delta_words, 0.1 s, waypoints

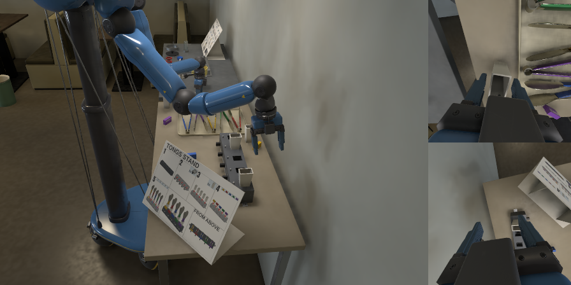R 213 616 839, 19 98 -11, -98 17 -11, 79. L -63 903 1789, 0 100 0, -18 0 -98, 57. Base. Camera 992, 2 58 81, 100 -4 0

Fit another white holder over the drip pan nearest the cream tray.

R right 0 L right 0 tipaway 1 close 40 B500500500
